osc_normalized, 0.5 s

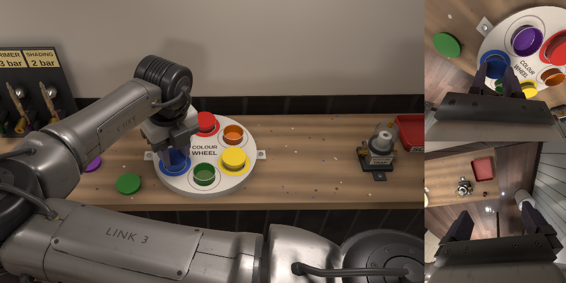R 459 -138 310, 0 0 -100, 0 -100 0, 94. L 428 443 57, 0 0 -100, 51 -86 0, 32. Base. Camera -66 379 637, 66 -2 -75, -4 -100 -1

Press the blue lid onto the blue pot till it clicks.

[0.000, 0.000, 0.000, 0.000, 0.000, 0.000, -1.00, -0.008, -0.007, -0.121, 0.013, 0.003, -0.001, 0.31, 0.000, 0.000, 0.000]
